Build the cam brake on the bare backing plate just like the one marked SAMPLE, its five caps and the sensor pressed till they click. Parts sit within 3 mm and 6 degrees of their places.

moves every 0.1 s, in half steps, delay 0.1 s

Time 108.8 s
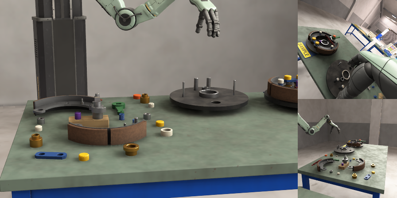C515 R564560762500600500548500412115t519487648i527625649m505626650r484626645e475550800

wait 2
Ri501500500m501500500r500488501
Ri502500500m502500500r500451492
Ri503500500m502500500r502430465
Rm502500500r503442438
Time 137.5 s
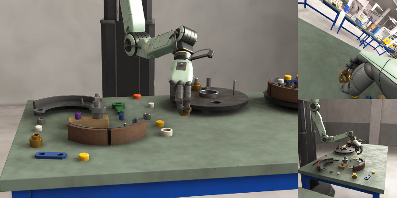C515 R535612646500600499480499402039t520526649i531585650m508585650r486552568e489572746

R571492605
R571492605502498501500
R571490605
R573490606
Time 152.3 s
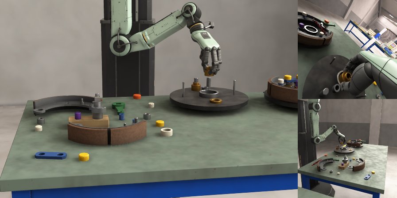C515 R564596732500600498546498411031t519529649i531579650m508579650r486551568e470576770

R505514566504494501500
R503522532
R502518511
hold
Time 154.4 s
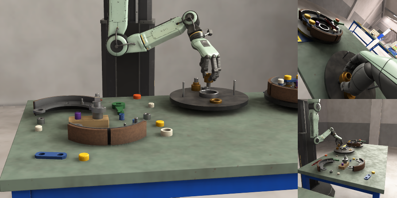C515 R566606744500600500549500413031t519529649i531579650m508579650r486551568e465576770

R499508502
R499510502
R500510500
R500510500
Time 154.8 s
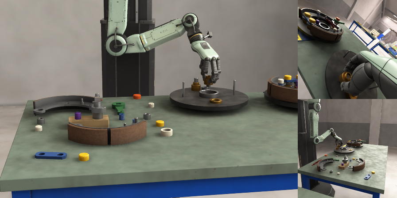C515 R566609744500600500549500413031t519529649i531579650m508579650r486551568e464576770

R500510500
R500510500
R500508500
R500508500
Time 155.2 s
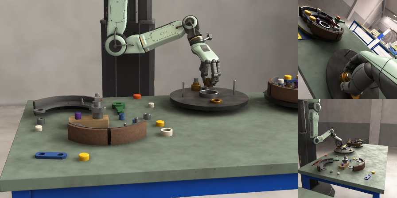C515 R566611744500600500549500413031t519529649i531579650m508579650r486551568e464576770

R499510502
R499510502
R500510500
R500510500
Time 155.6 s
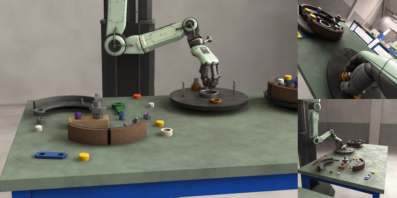C515 R566614744500600500549500413031t519529649i531579650m508579650r486551568e463575770

hold
hold
Rt501519496i499490498m500490497
Rt500507499i500496499m500496499
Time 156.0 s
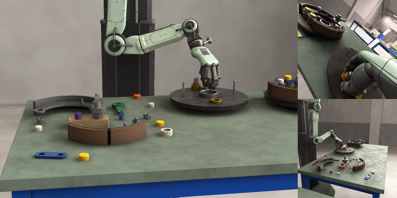C515 R566615744500600500549500413031t519529649i531579650m508579650r486551568e463575770

R500498500t500499500i500501500m500501500
R500496500
Ri499501500
Rt500500499i500501500m500501500
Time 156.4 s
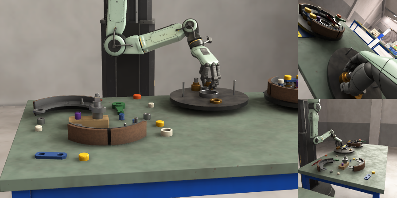C515 R566614744500600500549500413035t519527649i531580650m508581650r486551568e463575770

Rt500498500i500503500m500502500
Rt500494500i500508500m500508500r500499503
Rt500494500r500499506
Rt500497500r500499506
Rt500501500r500499507
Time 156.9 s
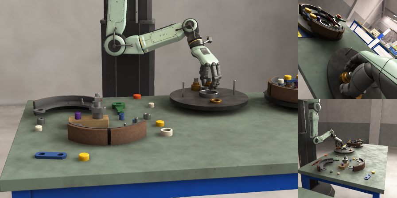C515 R566614744500600500549500413047t519522649i531587650m508588650r486550571e463575770

R500494500t500501500i500502499m500501499r500499506
R500472500t500497500i500505499m500505499r500499505
R500448490t500493500i500508500m500508500
R499432462500502500500t500490500i500510500m500510500
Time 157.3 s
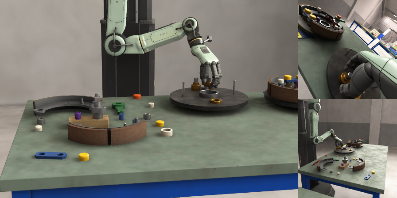C515 R566612744500600500549500413050t519522649i531591650m508591650r487549579e463575770

R499434429499504502500
R500462402497506500500
R499490386497508500500
R494502380496510499500
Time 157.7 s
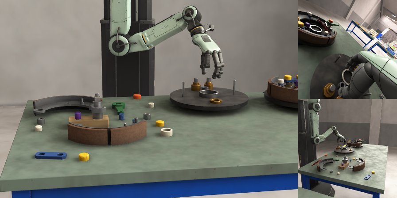C515 R565599730500600500547500412069t519512649i531600650m508600650r487549580e469576770

R489506376496510499500
R479508376496508499500
R469508373494508498500
R460506374494510498500
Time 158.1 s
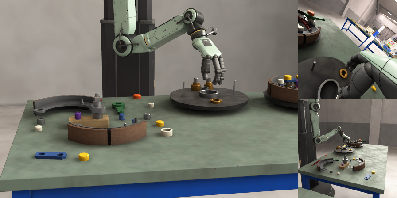C515 R562600703501600499541499409070t519512649i531601650m508601650r487549580e476576768

R453506376496508499500
R448508380496508499500
R443506381496508499500
R435506387496508499500
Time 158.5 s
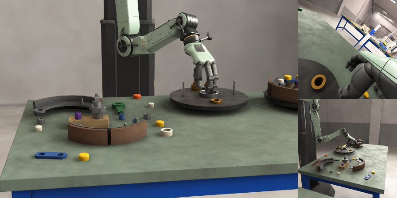C515 R552601675502600497535497407070t519512649i531601650m508601650r487549580e481575762

R426506393496508499500
R418506397496508499500
R415506400496508499500
R412506400494508501500
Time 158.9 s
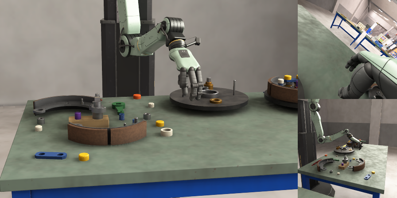C515 R536603651502600495530495405070t519512649i531601650m508601650r487549580e482574753

R410508404494508501500
R404508412497508500500
R399506418497508500500
R393506426496508499500
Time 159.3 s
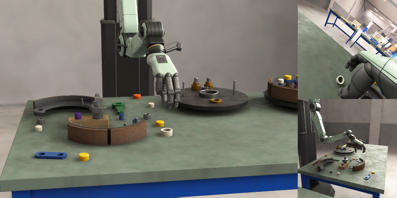C515 R515604630502600493525493403070t519512649i531601650m508601650r487549580e480572742

R389506431496508499500
R387506434497506500500
R389506435497506500500
R399508441497506500500
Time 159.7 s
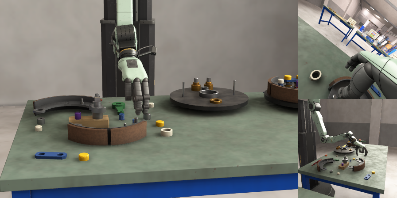C515 R490605615503600492520491402070t519512649i531601650m508601650r487549580e475569732

R413510449496506502500
R440518467
R469522484499502502500
R489516494
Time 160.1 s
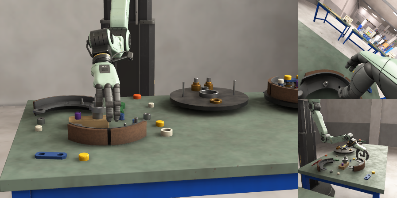C515 R471608604502599490517490402070t519512649i531601650m508601650r487549580e469565723

hold
hold
hold
R500500500
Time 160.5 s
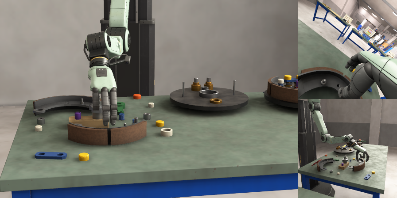C515 R470609603502599490516490402070t519512649i531601650m508601650r487549580e468565723

R500510500500502500500
R500530500
R499548502
R500554500
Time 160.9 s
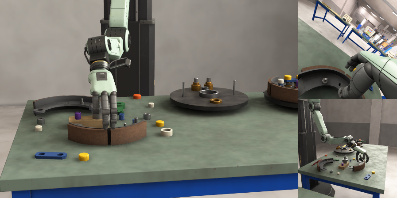C515 R469614603502599490515490402070t519512649i531601650m508601650r487549580e468565723

R500552500
R500540500
R500526500
hold
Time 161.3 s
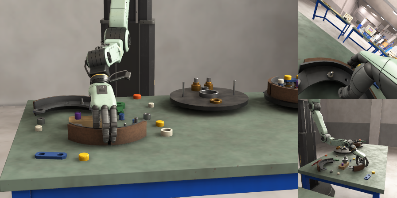C515 R469624603502599490515490402070t519512649i531601650m508601650r487549580e468565723

R500502503
hold
hold
Rt501506500i500496500m500497500
Rt501507500i500494500m500495500
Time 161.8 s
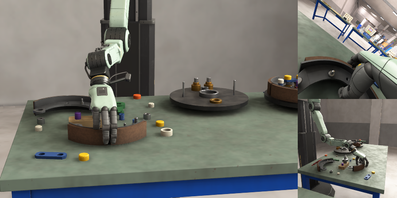C515 R469625603501599490515490402070t519512649i531601650m508601650r487549580e468565723

hold
Rt500504500i500495500m500495500
Rt500503500i500495500m500495500
Rt500503500i500495500m500495500
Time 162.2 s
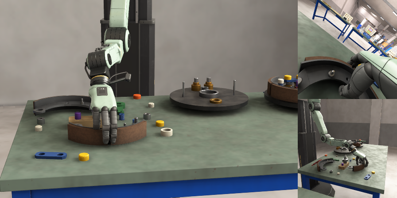C515 R469625603501599490515490402057t520519649i531594650m508595650r487549580e468565723

Rt500503500i500501500m500495500
R500500500t500504500i500501500m500501500
hold
Rt500499500m500499500
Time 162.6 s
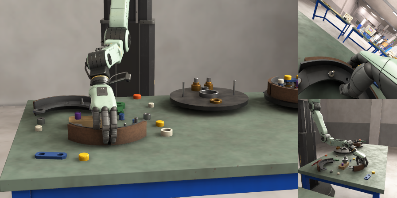C515 R469625603501599490515490402052t520522649i531593650m508592650r487549580e468565723

Rt500508499i500495500m500494499r500500499
Rt501519497i499490499m500489498r500500496
Rt502527494i499486498m500485496
Rr500500496
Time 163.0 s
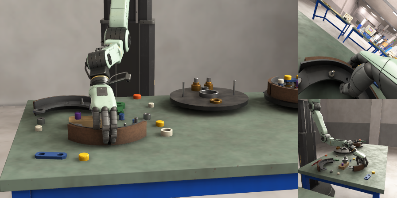C515 R469625603501599490515490402048t520525648i531591650m508591650r487549578e468565723

Rt502527493i499486498m500484496r500500497
Rr500500497
Rr500501497
hold
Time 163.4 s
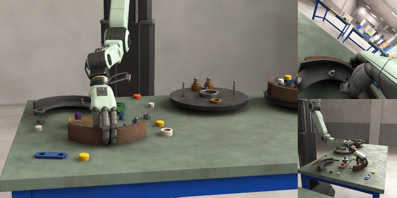C515 R469625603502599489515489402045t520526648i531590650m508590650r487549573e468565724

Rr500501497
hold
R500498500503502500500r500501497
R502496501
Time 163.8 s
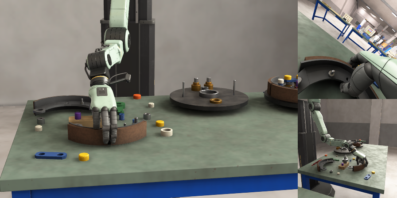C515 R469625603502599489515488402045t520526648i531590650m508590650r487550570e468565724

hold
hold
R502490501
R502484501
R509474502
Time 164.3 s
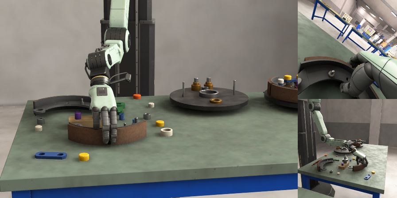C515 R469625603502599489514489402046t520526648i531590650m509591650r486551568e468565724

R521462506
R548454516500502500500
R575446527500504500500
R590452534503504500500
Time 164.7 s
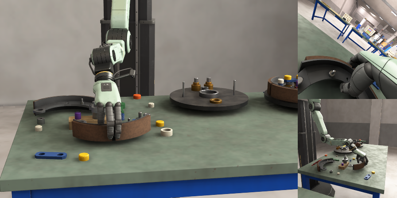C515 R475621605502599489514489402046t520526648i531590650m509591651r487551568e470566726

R596460533502504501500
R595470534503506500500
R593468533501506498500
R593468533501504498500
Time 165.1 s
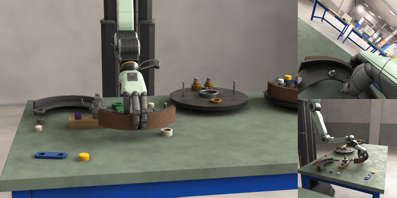C515 R496614612501599490510490401046t520526648i531590650m509590651r487551568e477569733

R595470534503504500500
R595468534503504500500
R595468534503504500500
R593470533503504500500
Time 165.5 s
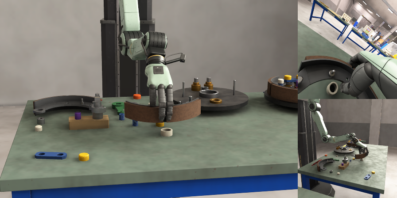C515 R517610619501599490506490401046t520526648i531590650m509590651r487551568e484570736

R593470533501504498500
R590470534501504498500
R583470533503504500500
R565474524503504500500
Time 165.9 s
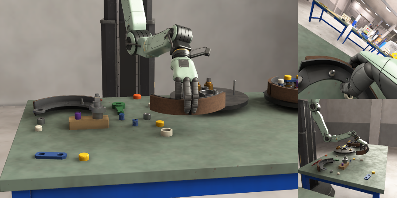C515 R538605625501599490502490401046t520526648i531590650m509590651r487551568e491568736

R543480516
R520486510
hold
hold
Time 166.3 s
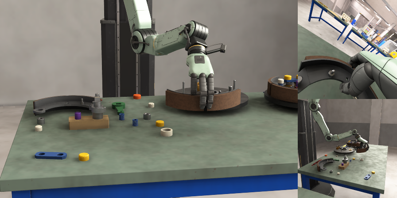C515 R548603629501600490500490400046t521526648i531590650m509590651r487551568e496567735

hold
hold
R499488502503500500500
B496500500
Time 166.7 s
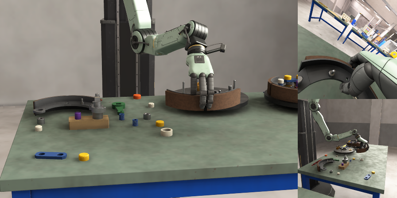C515 R548603629501600491501491400046t520526648i531590650m509590651r487551568e496567735

B486500500
B472500500
B461500500
B455500500
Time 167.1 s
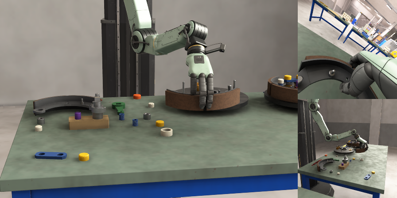C515 R548604634501600492501492400046t520526648i531590650m509590651r487551568e497567741

B455500500
B461500500
B473500500
B487500500
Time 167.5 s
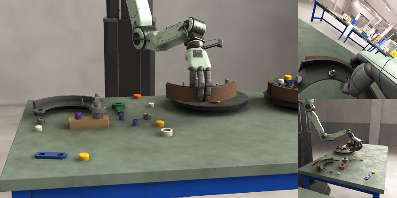C515 R549603655501600491501491400046t520526648i531590650m509590651r487551568e497567760

B496500498
B498500493
B495500486
B492500479
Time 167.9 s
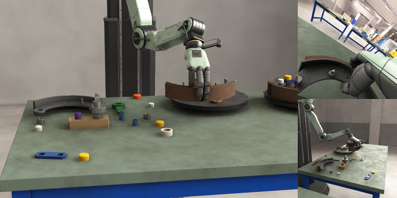C515 R548603657501600491500491400046t521526648i531590650m509590651r487551568e497567763

R497484508 B489500473
R496486505 B487500468
B485501462
B484501457
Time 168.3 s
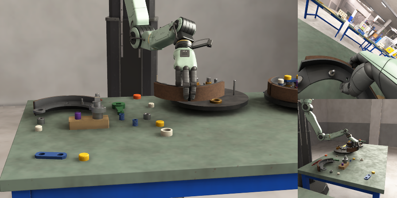C515 R535603657500600491492491401046t520526648i531590650m509590651r487551568e493567766

B482501453
R498488503 B479501449
B477501445
Rt502526494i498486497m499484495r500501499 B477501441
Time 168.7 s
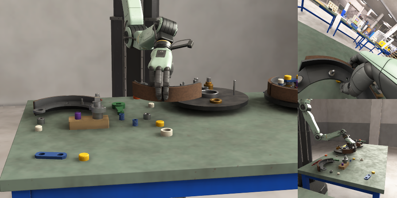C515 R512603657499600491478491403046t520526648i531590650m509590651r487551568e486567772

B476502438
R499488502 B474502436
B473502436
B473502434
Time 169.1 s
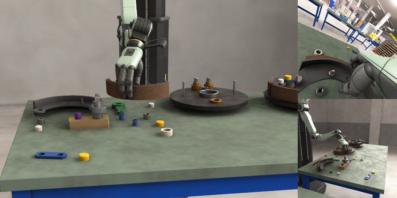C515 R481603664498600492459491409046t521525649i531590650m508590650r486552567e478567782

B473502433
B473502433
B473502434
B474502435
